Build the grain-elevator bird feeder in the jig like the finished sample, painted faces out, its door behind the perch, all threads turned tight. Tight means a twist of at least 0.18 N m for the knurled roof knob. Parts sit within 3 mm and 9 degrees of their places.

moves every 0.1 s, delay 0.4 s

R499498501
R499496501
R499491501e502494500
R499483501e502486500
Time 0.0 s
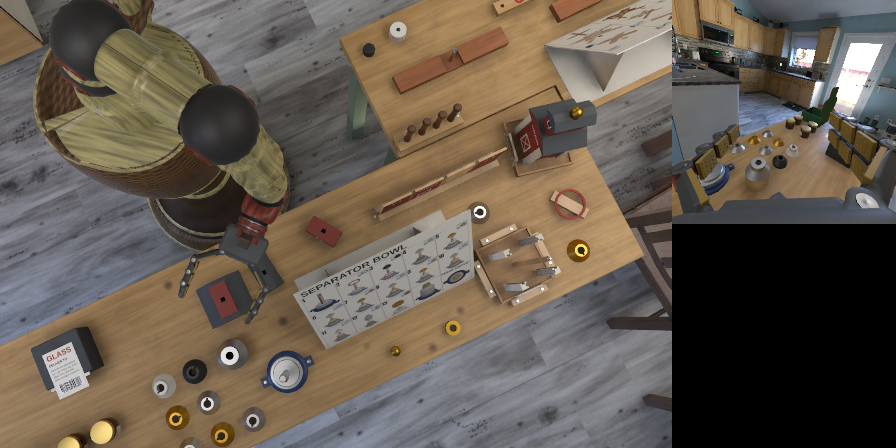C583 R436810243457511410411480540132e459698310

R500475501e501479500
R499471501e499474502
R499471501e499474502
R498474501e501477500
R499476501e502479500
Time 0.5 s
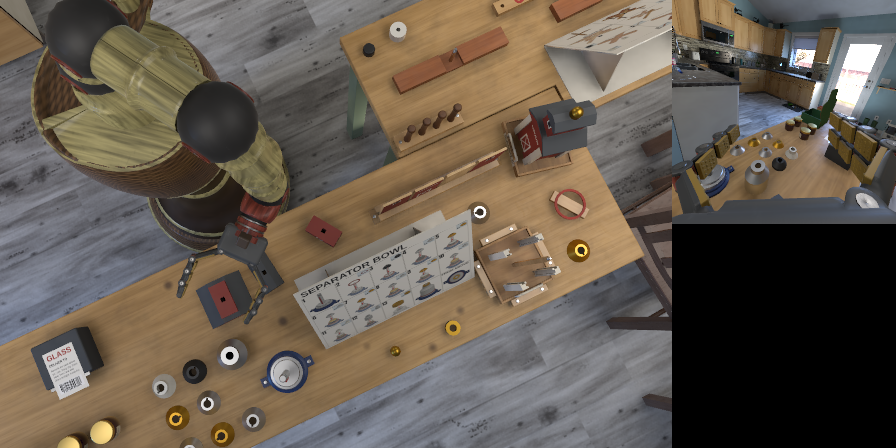C583 R436805243457511410411480540132e458695310

R499478501e503481500
R499479501e502482500
R499479501e502482500
R499478501e502482500
R499478501e502481500
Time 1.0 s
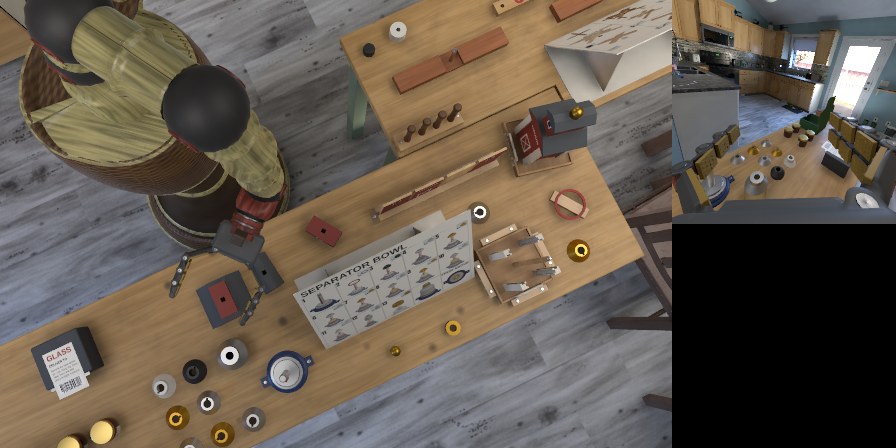C583 R436792243457511410411480540132e458680310

R499479502e502482500
R499484501e504486499
R499491501e505493498
hold
hold
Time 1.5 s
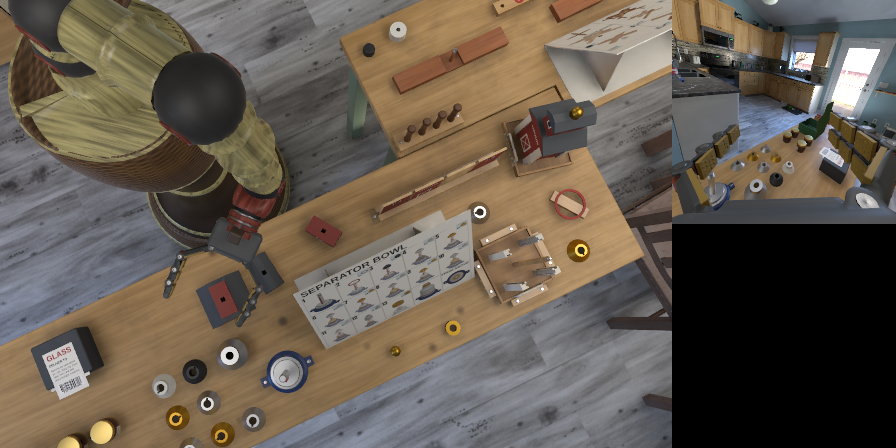C583 R436782243457511410411480540132e458670310

hold
hold
hold
B501501500
B506504500
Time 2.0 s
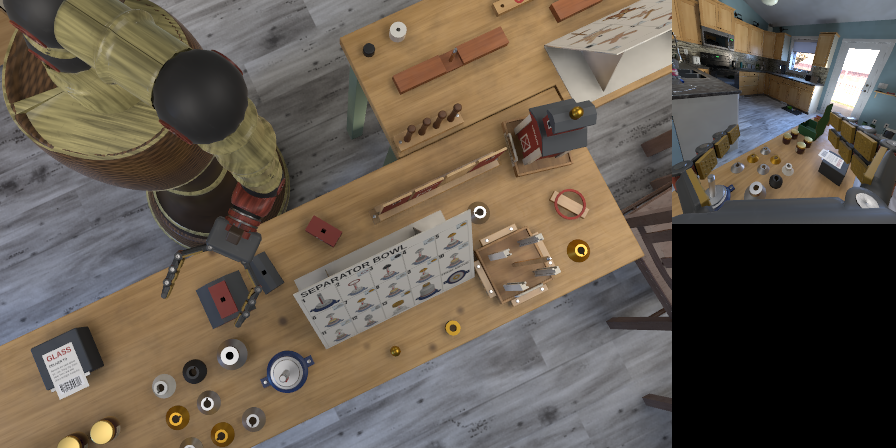C583 R436780243457511410411480540132e459668310

B512509500
B519515500
B526520500
B532524500
B536527500
R498498501 B538529500
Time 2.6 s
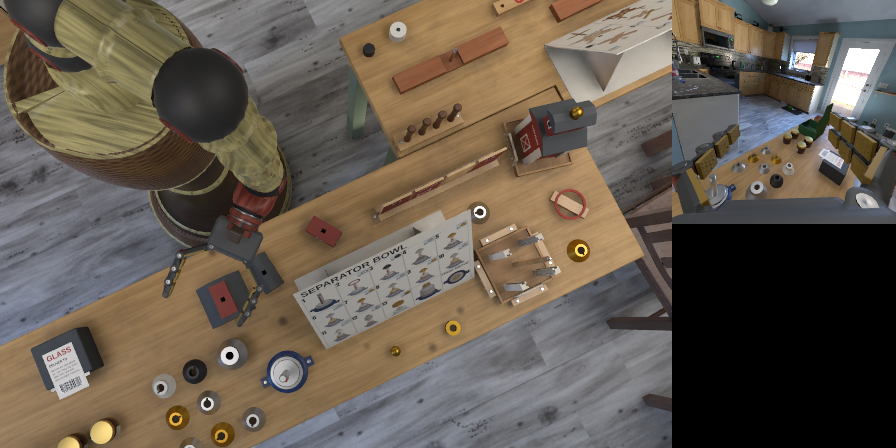C583 R437780244457511410411480540132e461668311

B540530500
B540530501
B538528501
B535526500
B531523500
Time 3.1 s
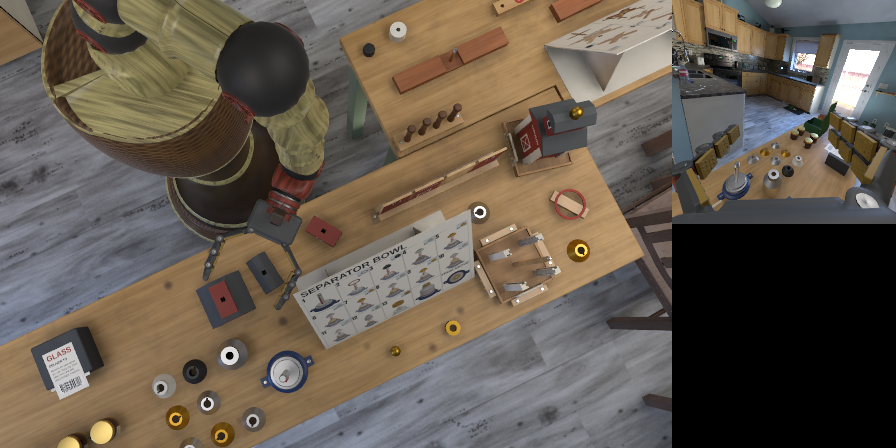C583 R459780253457511410411480540132e484668320

B525519500
B519514500
B512509500
hold
hold
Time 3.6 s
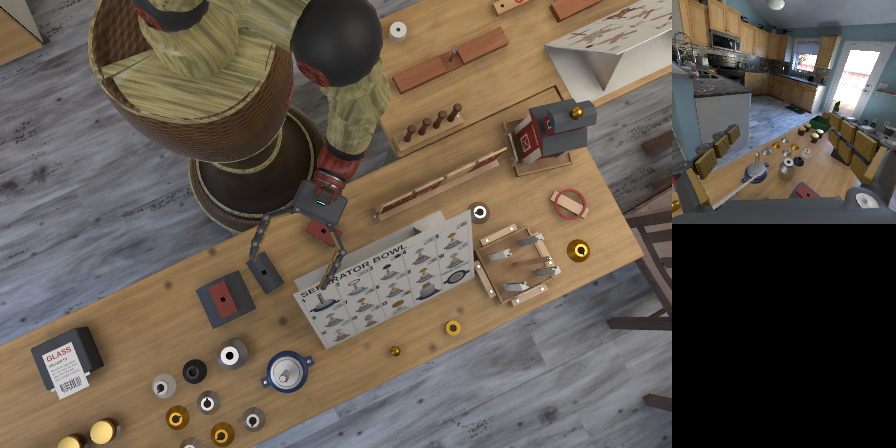C583 R478780261457511410411480540132e500668327

hold
hold
hold
hold
hold
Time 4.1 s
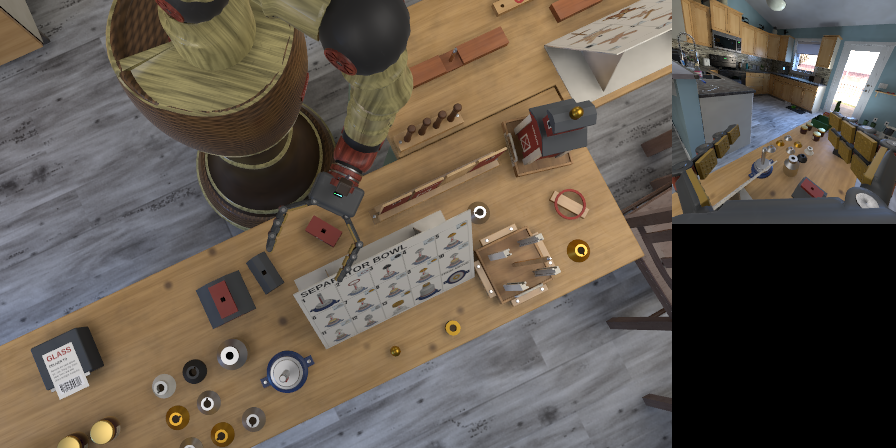C583 R484779264457511410411480540132e506667330

hold
hold
hold
R500494503500500500460
R504491507500501500460
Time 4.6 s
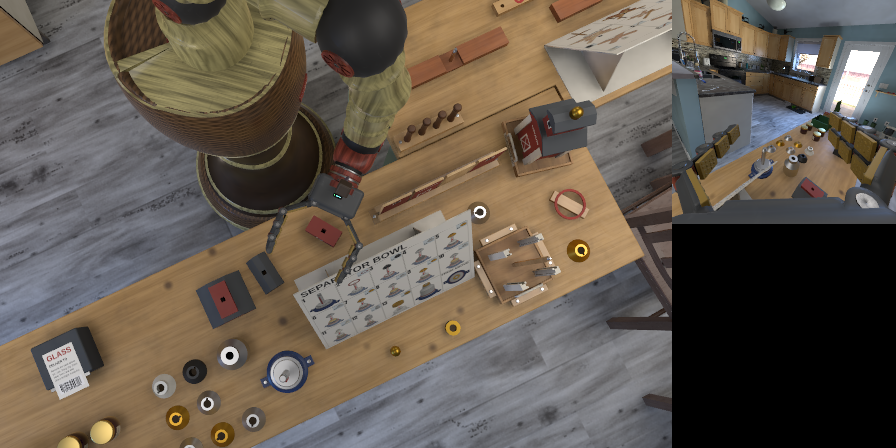C583 R484780263457511410411480540132e507668330

R512493518502503498460
R520500528505507495500
R528509536508511492500
R532517539511514489500
R533523539512516487460
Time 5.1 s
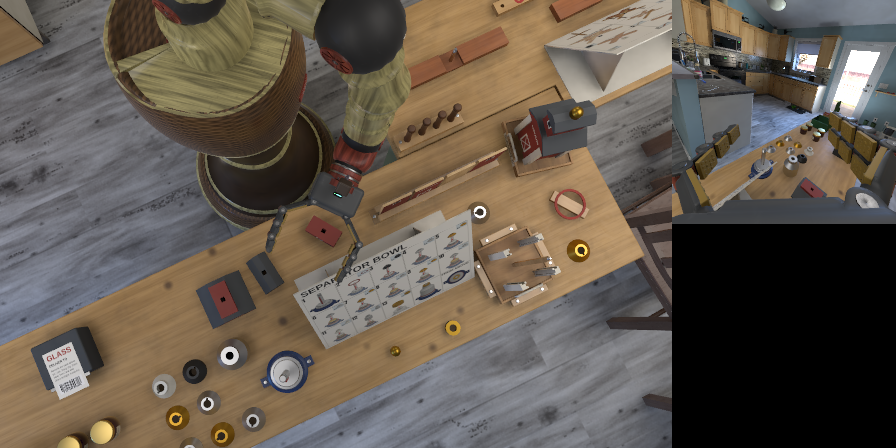C583 R484778264457511410411480540132e506666331

R532526537512518486460
R532529535512519485460
R533530533511520483460
R534532531510520482460
R534534529510520482460
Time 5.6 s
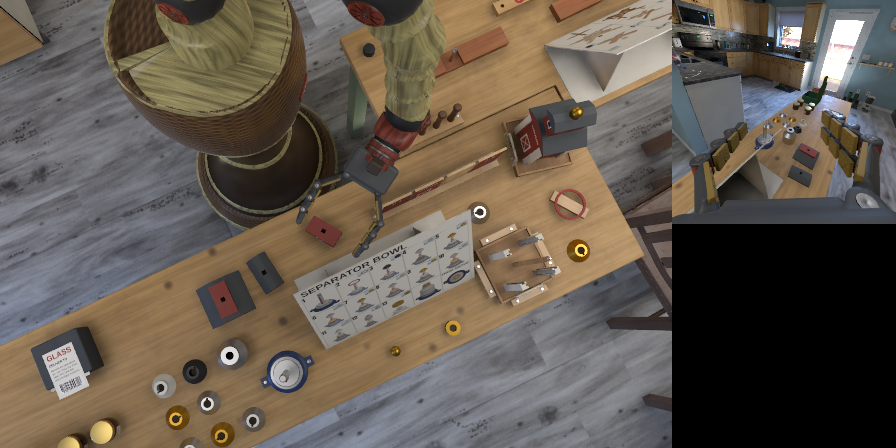C583 R498784280444529422417486554109e514662344

R534536526509519483460
R534538523507519483464
R533540519506517485500
R531542514505514487500
R526544507503509491500
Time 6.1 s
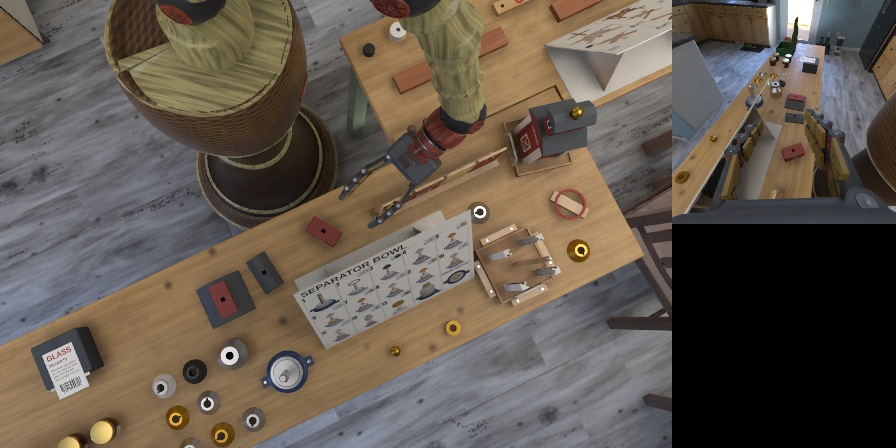C583 R515800297435556449437496577063e520664347

R519542502
R510534500
R503523500
R499512500
hold
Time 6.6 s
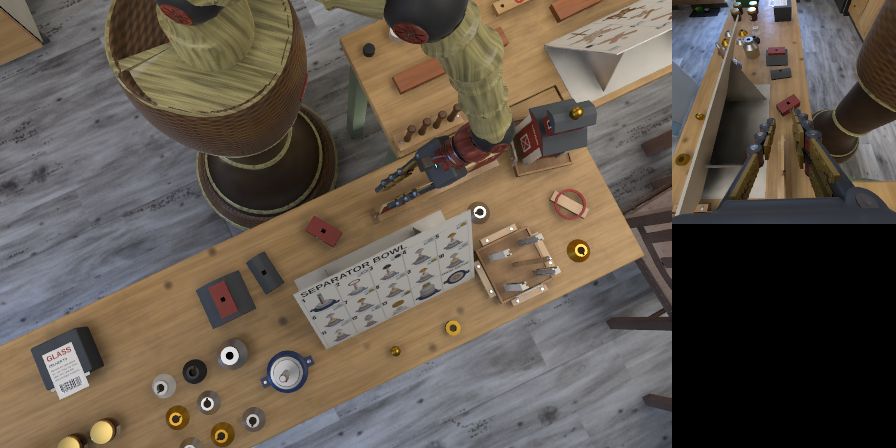C583 R533822305439574471459501591027e529680342

R499499500
hold
hold
hold
hold
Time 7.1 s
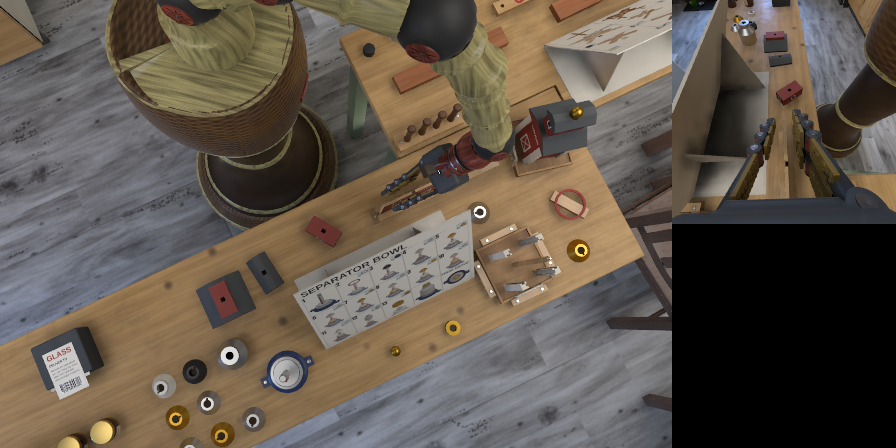C583 R534831305439574472459501591027e531685342

R498498500
R498497500
hold
hold
hold
R501507501
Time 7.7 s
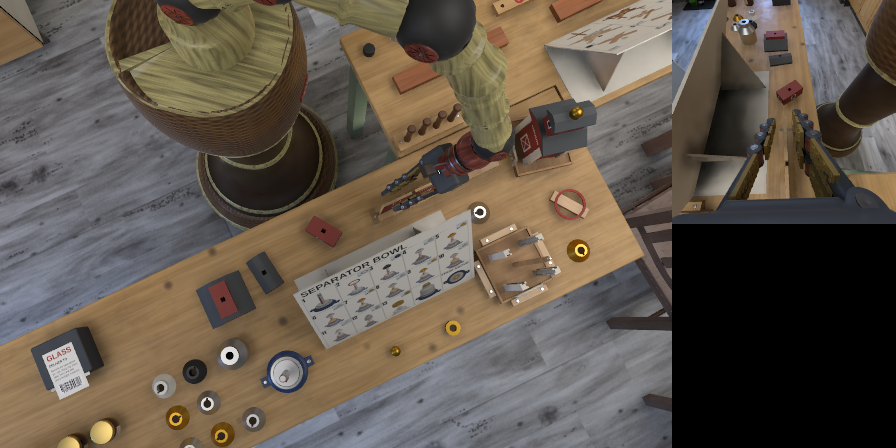C583 R534831305440574472459501591027e531685342

R502516502
R501523502
R500522501500500500493
R499517500
R498511500500500499472
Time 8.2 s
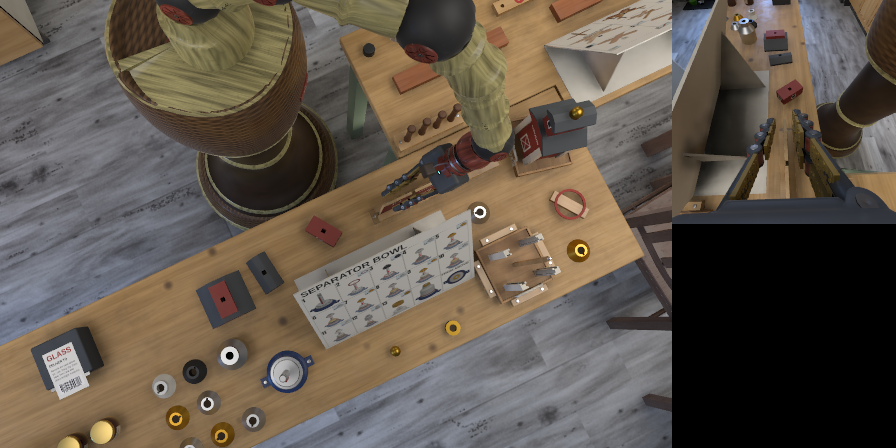C583 R535833305440575472459501591027e531686341

R498505500
R498502500
R499500500
hold
hold
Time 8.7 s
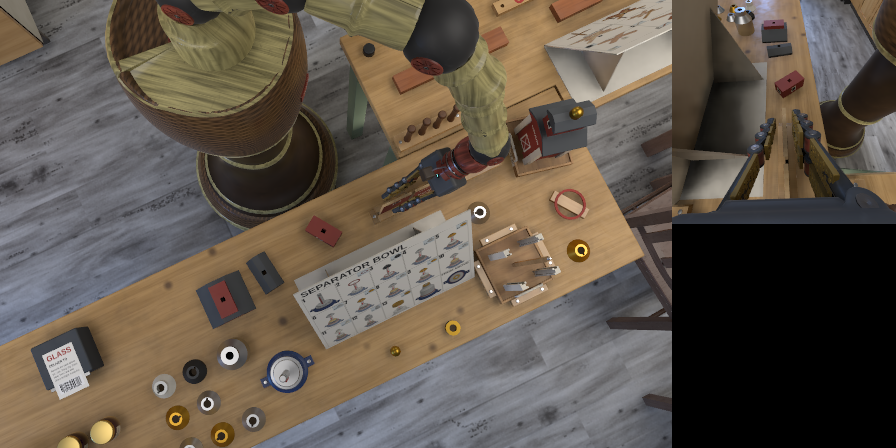C583 R535842305439574472459501591020e534695341

hold
hold
hold
R499483500
R499465500
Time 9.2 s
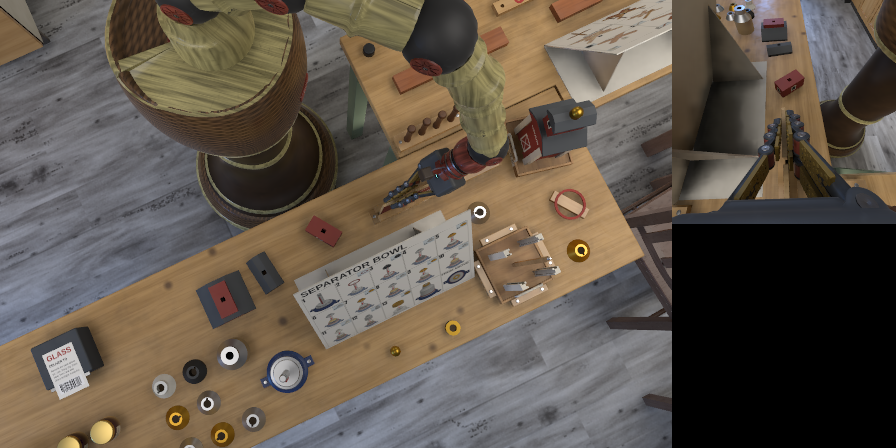C583 R535842305440575472459501591005e534695341

R500444500
R499435501500501499500
R500435502502506496500
R501442502504512492500
R502450501505518487500
R504455501506522483500
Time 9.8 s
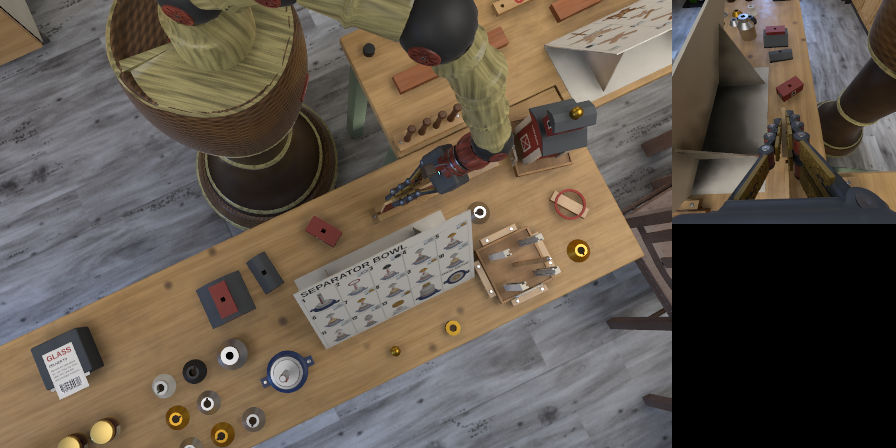C583 R535831305440575472458501591005e531685342

R505459502505525481500
R506459502503526481500
R507460503501526482500
R509459504500527483500
R511460504498528486500
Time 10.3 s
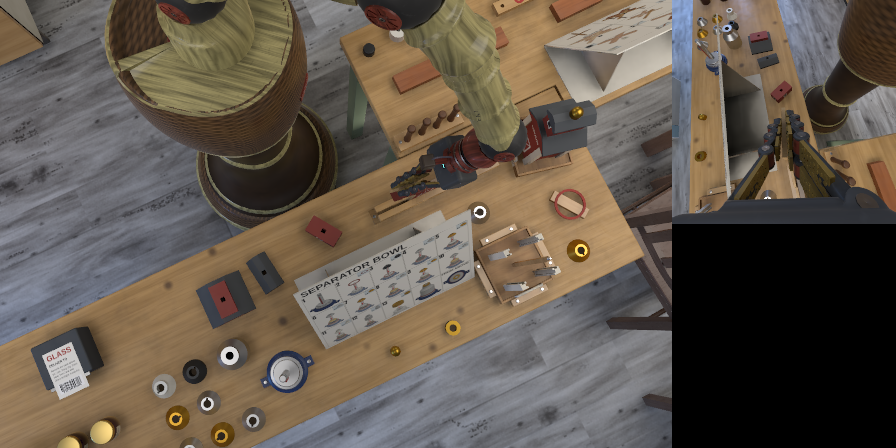C583 R537802306453588490483502599005e511654340

R514460503498529488500
R519462502498530492500
R523465501498530495500
R529471500499531499500
R533477498501531500500
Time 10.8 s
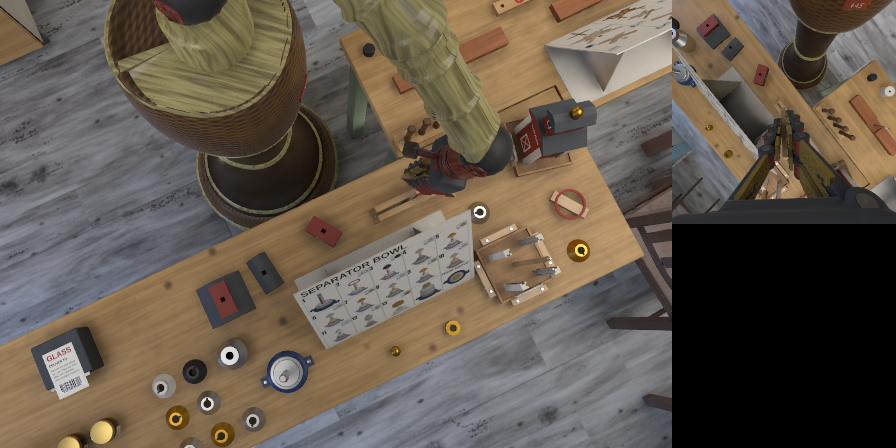C583 R541785307477597504524501597005e495640342

R536485495502531501500
R537492492503531501500
R536498490504530502500
R535502488504530501500
R534505486505530501500
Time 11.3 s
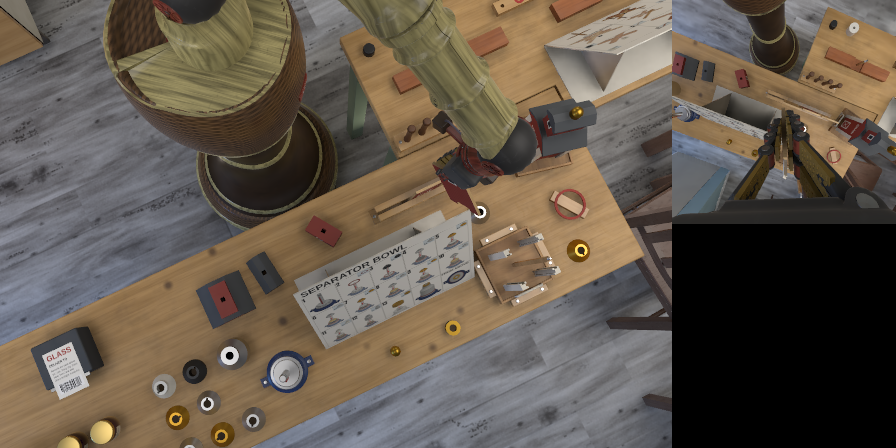C583 R554769307488599510570501571005e492635344

R533506485506531501500
R532507484507530500500
R532509483508530499500
R532511482509530498500
R531512481509530497500
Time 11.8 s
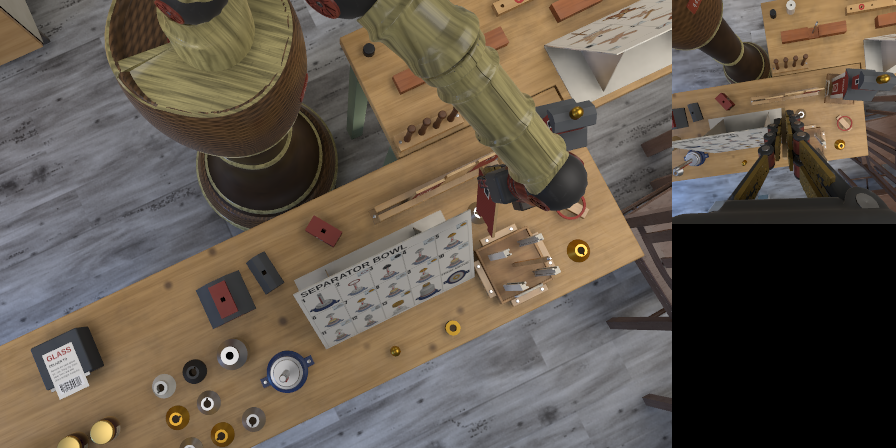C583 R574769301494597523598501521005e504647333

R530514481509530496500
R529516480509530495500
R528519480509529494500
R526522480509529492500
R524528481508529491500
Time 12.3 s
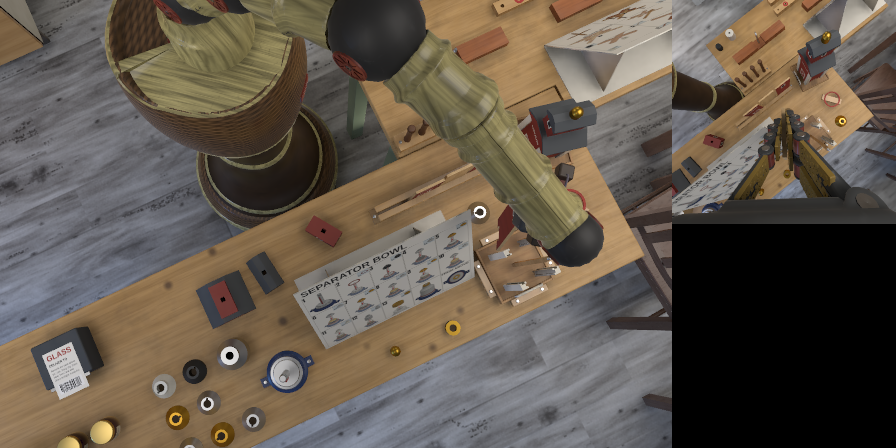C583 R591775291510592537595502470005e510660321

R520532483508529491500
R514536488507528490500
R509537492505525490500
R502532495502519493500
R499523498501512496500
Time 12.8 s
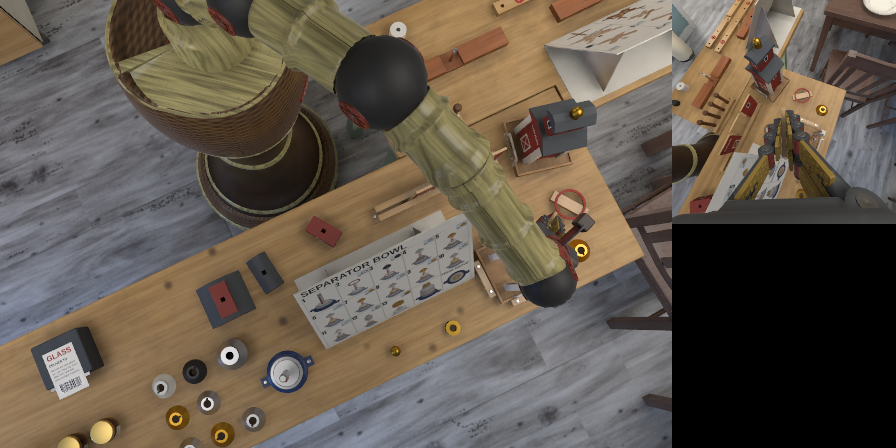C583 R604786281536584540573502431005e511669313

R498511500500506498500
hold
hold
R499498502
hold
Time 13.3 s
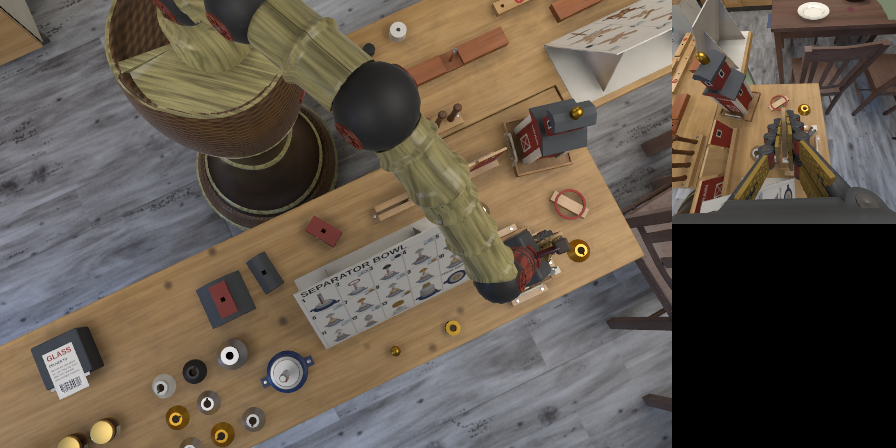C583 R608802277559575530543502410005e510678310

hold
hold
R499497503
hold
R499497503
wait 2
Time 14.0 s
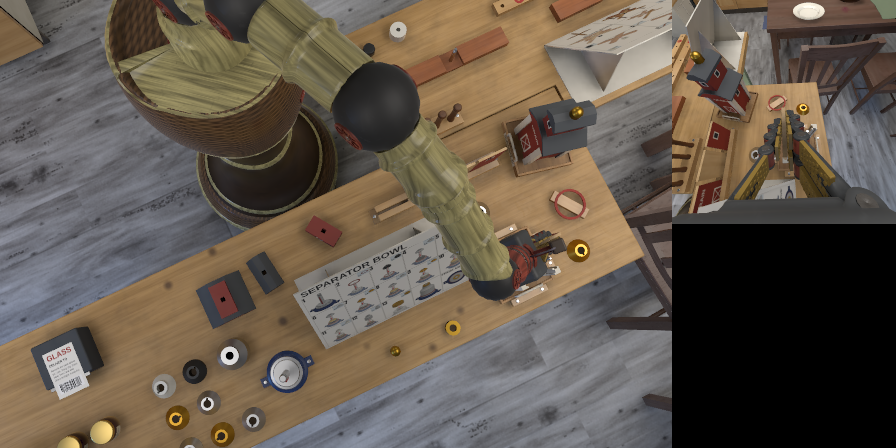C583 R608804277560575528542501409005e510678310

hold
R500502502500500499500
R501506503
R500507503499500499500
R500503502
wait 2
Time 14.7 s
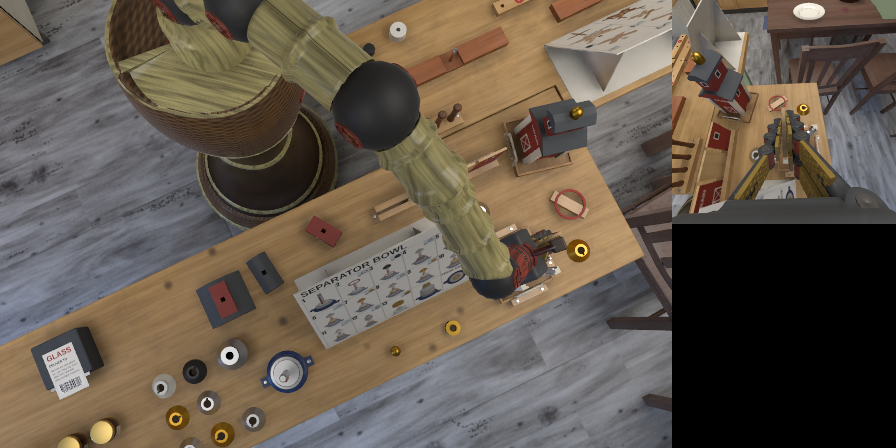C583 R608804277560575528542501409005e511678310

hold
hold
R499499501
R500500502
R500502503
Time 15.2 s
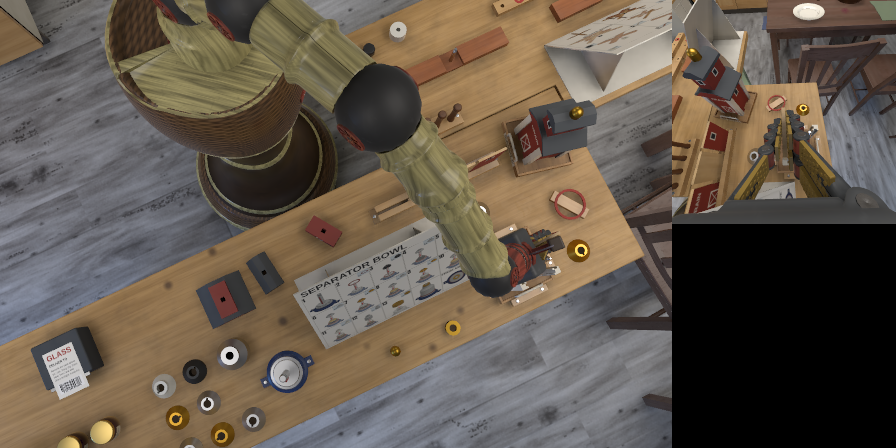C583 R609806278561575528542500409005e511680310

R500503503
R499504502
R499504501501501500500
hold
hold
hold
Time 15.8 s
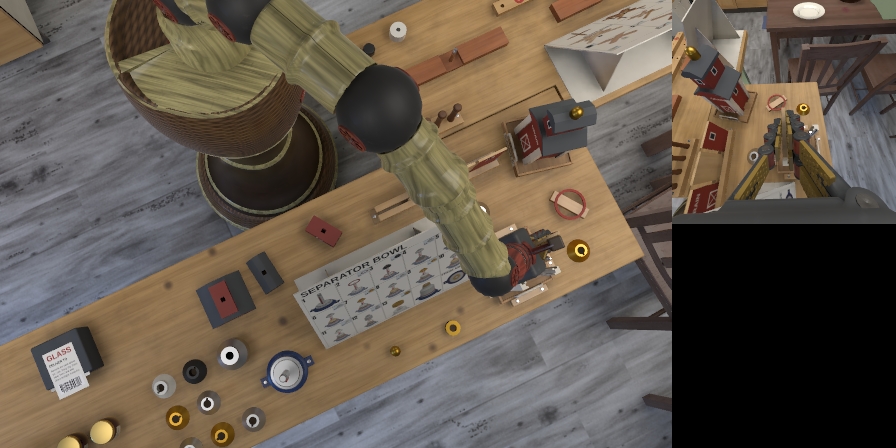C583 R609807278560575528542500409005e512681310

hold
hold
R499508502
R499520502
R499532502
R499536501
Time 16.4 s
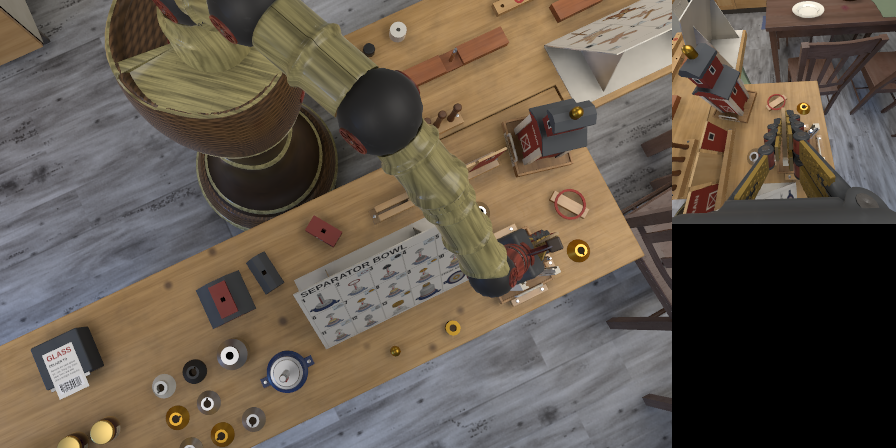C583 R609809278561575528541501409005e512682309

R499539501
R499539501
R498539502
R498537502
R498528502
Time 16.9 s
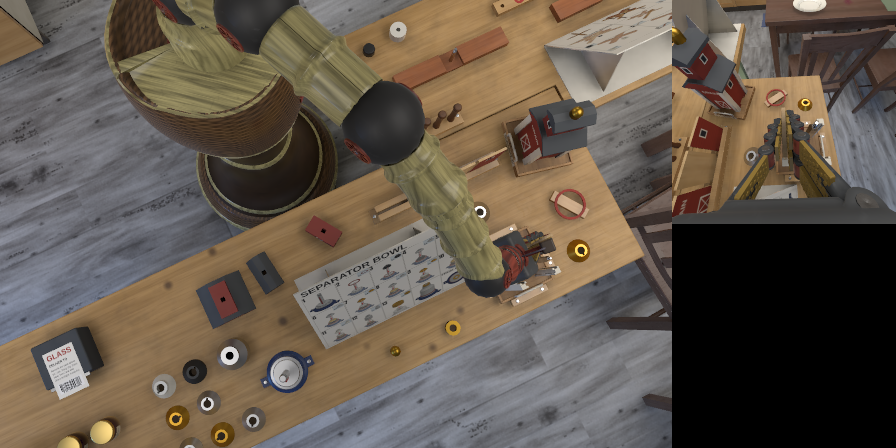C583 R609822278560575528541501409005e515694307

R499518501499500500518
R499507501
R498504501
hold
hold
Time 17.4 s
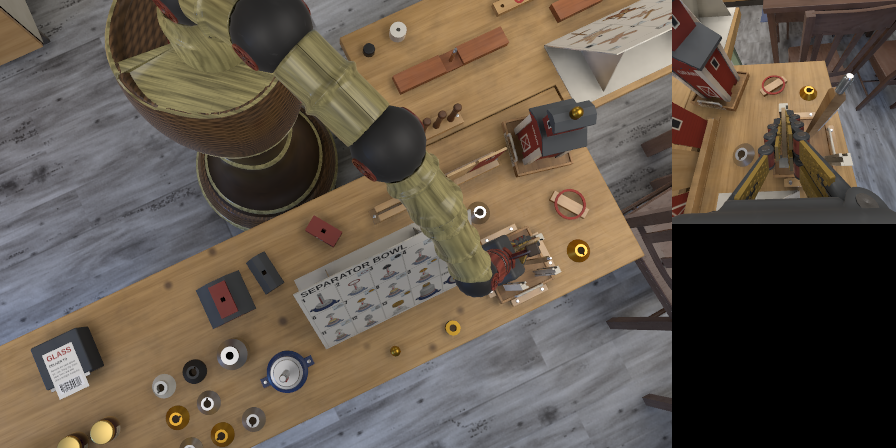C583 R609840278561574528541501409005e517707305

hold
hold
hold
hold
hold
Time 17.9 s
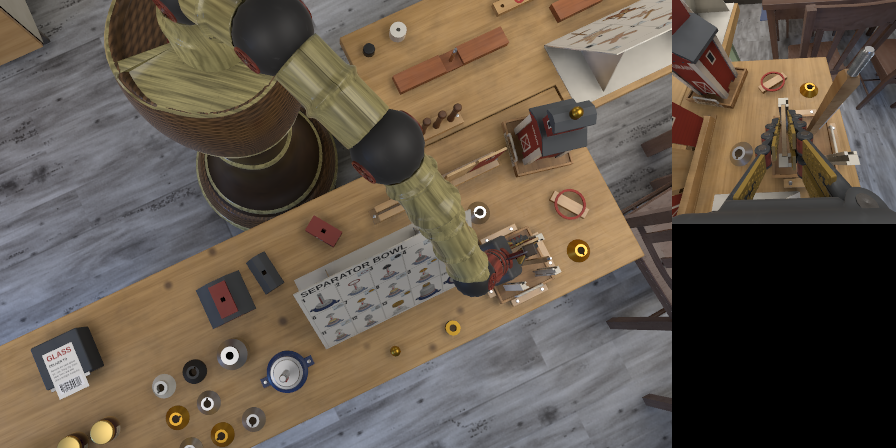C583 R609843278560575528541501409015e517710305

hold
hold
hold
R499484502
R498470503
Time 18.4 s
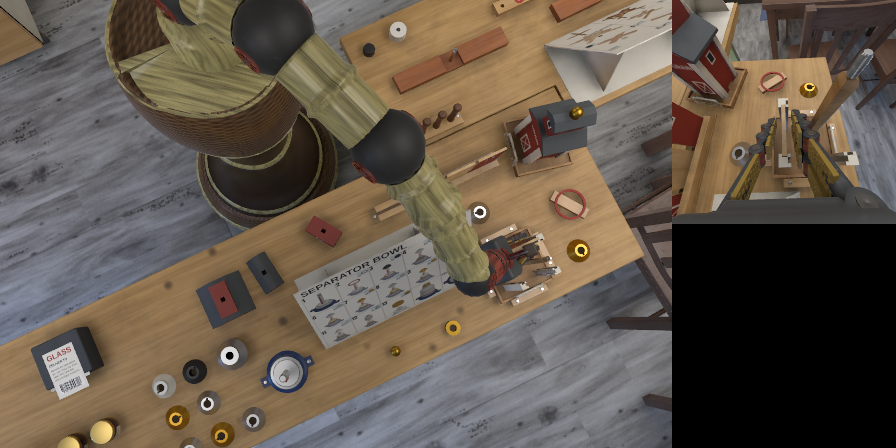C583 R609842278560575528541500409024e517709305

R497458508
R492459517
R486460528
R480463537501499499504
R475467544502499498500
